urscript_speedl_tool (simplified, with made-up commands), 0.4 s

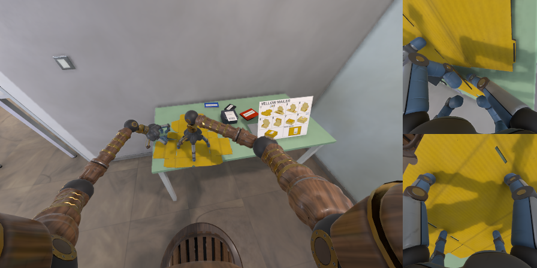R -55 799 582, 0 100 0, -6 0 100, 195, tips 0 -111 179, 110 0 179, 0 110 179, -110 0 179. L -263 798 677, 60 73 33, -64 68 -35, 15, tips 0 1 179, 34 0 132, 0 -34 132, -34 0 132. Base. Camera 817, 0 75 66, 100 0 0

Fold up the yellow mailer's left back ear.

right: speedl(in_tool([0.000, 0.000, 0.000, 0.00, 0.00, 0.00]), a=5)
right: rq_move(12)
right: set_thumb([0.000, 0.002, 0.002])
right: set_index([0.000, 0.000, 0.000])
right: set_middle([0.000, -0.004, 0.001])
right: set_ring([0.003, -0.001, 0.000])
left: speedl(in_tool([0.039, -0.132, 0.004, -0.01, 0.21, 0.23]), a=5)
left: rq_move(236)
left: set_thumb([0.000, 0.000, 0.000])
left: set_index([0.000, 0.000, 0.000])
left: set_middle([0.000, 0.000, 0.000])
left: set_ring([0.000, 0.000, 0.000])
set_base([0.000, 0.000, 0.000])
